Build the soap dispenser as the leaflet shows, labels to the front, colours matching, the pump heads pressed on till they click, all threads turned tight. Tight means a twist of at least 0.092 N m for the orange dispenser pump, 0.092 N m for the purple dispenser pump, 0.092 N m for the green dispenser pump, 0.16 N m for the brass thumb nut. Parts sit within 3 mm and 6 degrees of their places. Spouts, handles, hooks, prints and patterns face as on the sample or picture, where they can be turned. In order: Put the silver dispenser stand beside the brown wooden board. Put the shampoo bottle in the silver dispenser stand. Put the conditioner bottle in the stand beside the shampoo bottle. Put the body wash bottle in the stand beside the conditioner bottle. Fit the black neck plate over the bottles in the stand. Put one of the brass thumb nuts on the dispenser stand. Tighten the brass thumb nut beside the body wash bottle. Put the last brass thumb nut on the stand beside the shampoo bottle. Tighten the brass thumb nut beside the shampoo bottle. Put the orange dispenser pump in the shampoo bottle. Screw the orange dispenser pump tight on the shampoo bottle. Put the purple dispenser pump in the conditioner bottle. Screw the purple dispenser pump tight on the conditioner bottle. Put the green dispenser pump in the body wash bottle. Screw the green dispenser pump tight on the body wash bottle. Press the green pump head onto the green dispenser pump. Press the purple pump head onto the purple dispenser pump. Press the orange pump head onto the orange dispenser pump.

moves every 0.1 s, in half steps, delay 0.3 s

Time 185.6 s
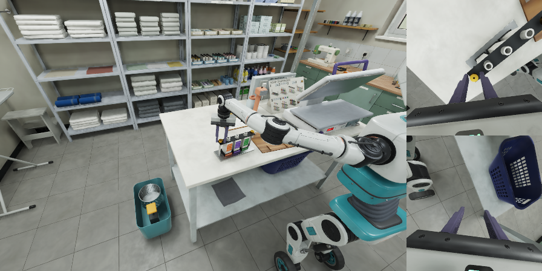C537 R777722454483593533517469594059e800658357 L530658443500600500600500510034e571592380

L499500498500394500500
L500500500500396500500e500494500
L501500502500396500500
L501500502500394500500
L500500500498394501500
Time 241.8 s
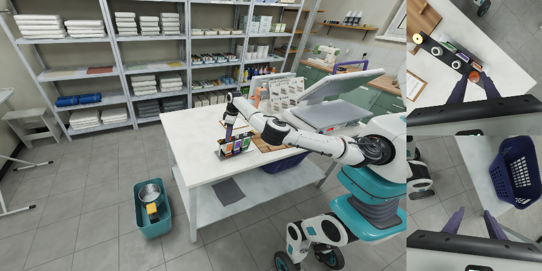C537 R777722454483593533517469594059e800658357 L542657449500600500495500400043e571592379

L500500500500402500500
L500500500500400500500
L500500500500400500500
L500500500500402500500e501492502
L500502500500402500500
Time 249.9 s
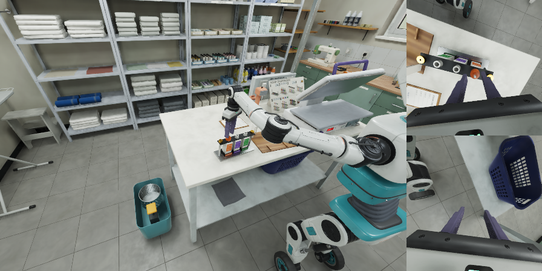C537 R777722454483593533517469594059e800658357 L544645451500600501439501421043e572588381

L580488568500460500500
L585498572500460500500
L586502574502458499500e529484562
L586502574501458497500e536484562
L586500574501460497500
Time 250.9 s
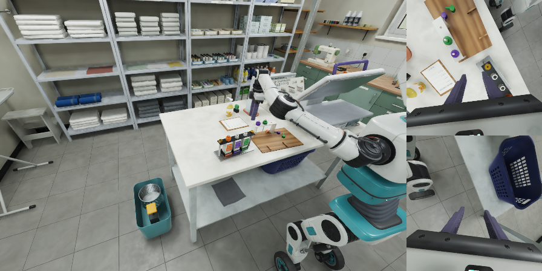C537 R777722454483593533517469594059e800658357 L586639486500600501505501400048e589580413

L531538527502480499500
L514532513503490501500
L502518504
hold
hold
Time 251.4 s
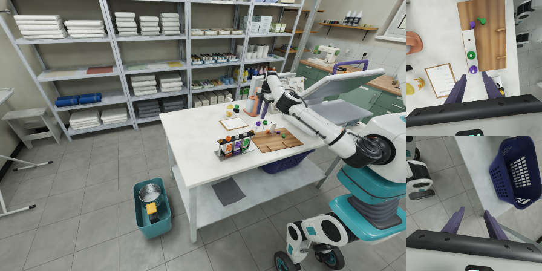C537 R777722454483593533517469594059e800658357 L600648498500600502533501406048e597584422

hold
hold
L502510499
L502522499
L500532500499498503500
L501538502
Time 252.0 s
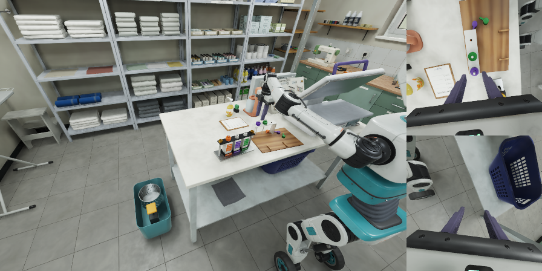C537 R777722454483593533517469594059e800658357 L600648498500600502533502406048e597584422

L501540502
L500538500
L500530500
L498520501
L500512500
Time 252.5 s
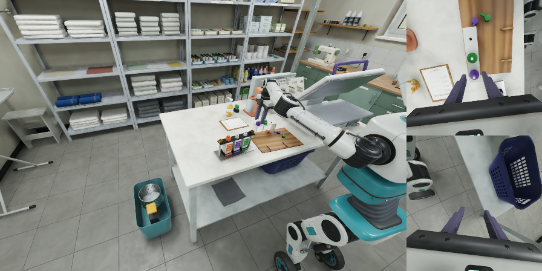C537 R777722454483593533517469594059e800658357 L600659498499600502534502406048e596589422

L500504500
hold
L500498500500500500460
L500500500500500500460
L500500500500500500460
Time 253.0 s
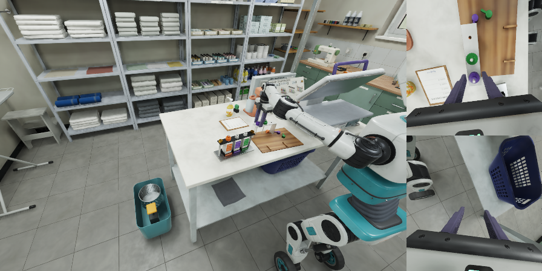C537 R777722454483593533517469594059e800658357 L600662498499600502534502406048e596590422

hold
hold
L500500500500500500469
hold
hold
L500486500
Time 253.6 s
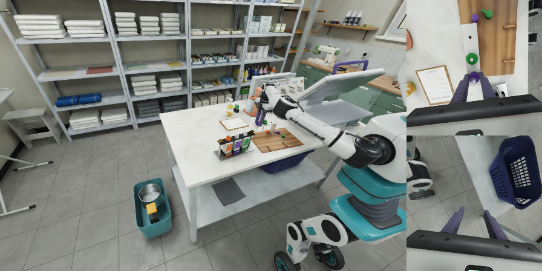C537 R777722454483593533517469594059e800658357 L600662498499600502534502406030e596590422

L500472500
L502456499e505472497
L502444499
L500436500
L500434500
L498434496
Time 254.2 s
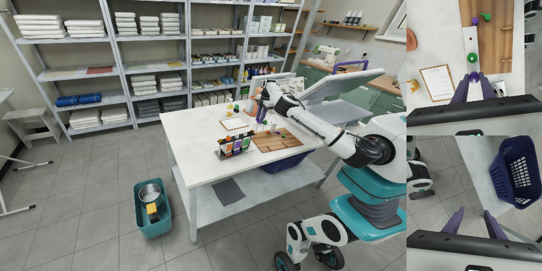C537 R777722454483593533517469594059e800658357 L600653498499600502534502406030e597585422

L495438491500496500500
L479448478500482500500
L460458460499466498500
L438470441499450498500
L423480426499438498500
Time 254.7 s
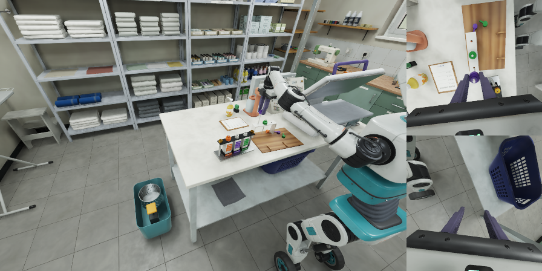C537 R777722454483593533517470594059e800658357 L597634495499600502543503410030e597578420

L417484420499430498500
L414486417499428498500
L414486417497428499500
L416488418497430499500e468498433
L423492426497434499500
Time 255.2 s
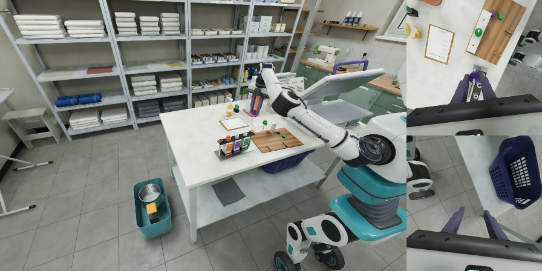C537 R777722454483593533517469594059e800658357 L578629476500600502584501446030e583576401

L432496435499442498500
L452502453498458501500
L471506472498472501500
L487506489
hold
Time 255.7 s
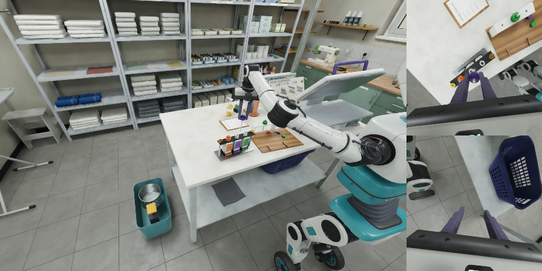C537 R777722454483593533517469594059e800658357 L558628457500600501600500501030e576577386

hold
L500500500500500500500
hold
L500506500501500502500
L501514502
L501522502501500502500
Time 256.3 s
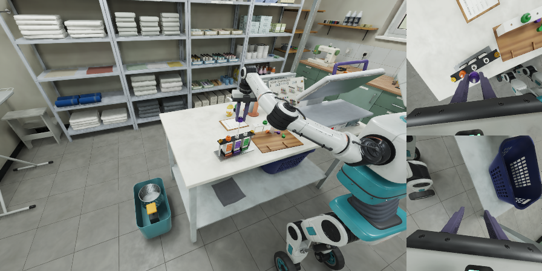C537 R777722454483593533517469594059e800658357 L556629456500600500600500507030e575578385

L500530500
L500538500
L500544500
L501546497504500500500
L500548496512500500500
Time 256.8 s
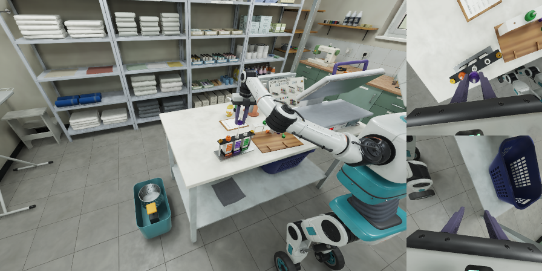C537 R777722454483593533517469594059e800658357 L556636456499600501600501507030e574581383

L500548496517500502500
L501544497519500501500
L502536499519500501500
L502528499516500500500
L500522500511500499500
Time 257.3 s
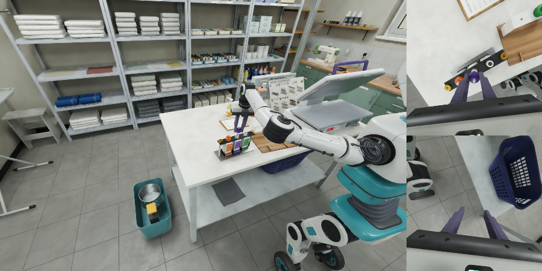C537 R777722454483593533517469594059e800658357 L556649455498599512600502507030e570588373

L499516503
L499508507500500500500
L499502510498500501500e502488512
L499502507494500501500
L500502504488500500500
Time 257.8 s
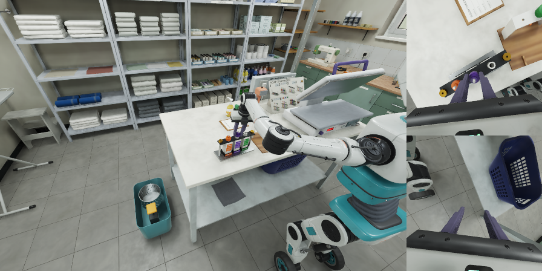C537 R777722454483593533517469594059e800658357 L557654456498598520600501507030e569592368

L500506500478500498500
L499508498474500498500
L501506497481500499500
L502504495491500500500
L500504496
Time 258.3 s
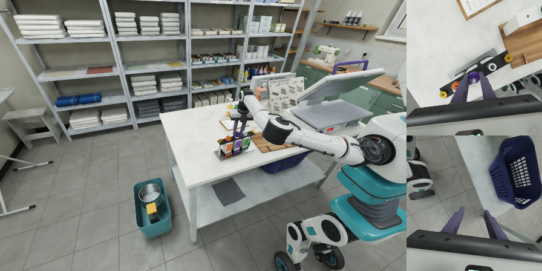C537 R777722454483593533517469594059e800658357 L556655456499600505600501507030e571587379

hold
hold
hold
L501504497497542499509
L501504497497582499500
L499504498497594499500
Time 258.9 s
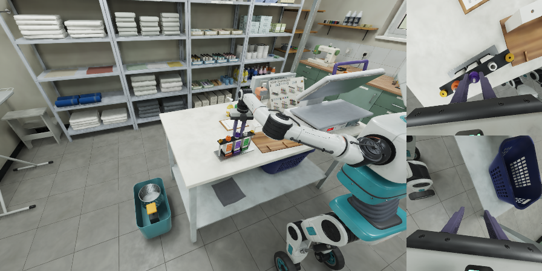C537 R777722454483593533517469594059e800658357 L557656456499600502600501507030e572587381

L499504498497596499500e501500506
L499504498496598500500
L500502500498598501500
L500502500500598500500
L500502500500596500500
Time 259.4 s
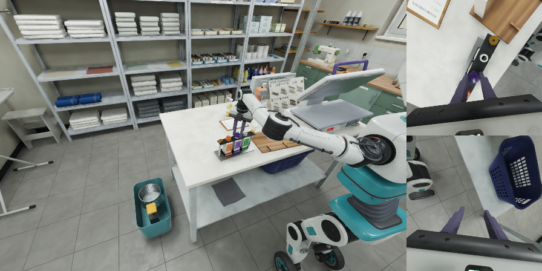C537 R777722454483593533517469594059e800658357 L557656456500600501577500436031e572588382

L500502500500596500500e500498500
L500502500500596500500
L500502500500596500500
L500502500500596500500
L500502500500596500500
